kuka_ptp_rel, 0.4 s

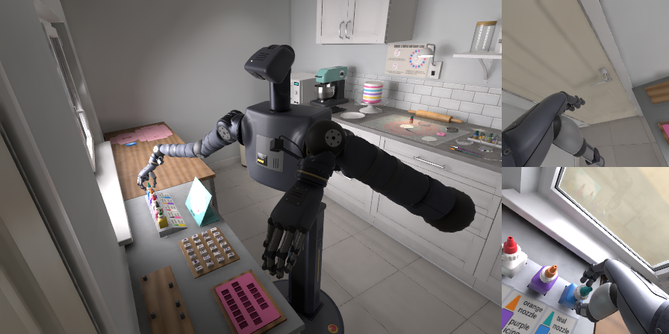R joints -15 55 61 37 70 -62 -61, 209 -828 104, 0 0 -100, 92 -38 0, 35, tips 15 22 124, 23 72 125, 6 72 125, -10 40 66, -22 39 59. L joints 71 71 -37 122 76 -97 42, 466 324 474, 0 0 -100, -100 0 0, 96, tips 15 12 123, 21 -106 124, 4 -106 125, -13 -107 122, -28 -104 102. Torso joints 801. Base. Camera 809 578 860, -64 -63 -44, -67 74 -7

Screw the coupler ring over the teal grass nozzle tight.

R: PTP_REL {A1 -0.45, A2 -0.52, A3 0.13, A4 1.13, A5 -0.55, A6 0.57, A7 1.77}
R: GRIP(22.7)
R: SET_thumb({thumb_x 0.0, thumb_y 4.2, thumb_z 0.0})
R: SET_index({index_x 0.0, index_y -5.7, index_z 0.0})
R: SET_middle({middle_x 0.0, middle_y -4.7, middle_z 0.0})
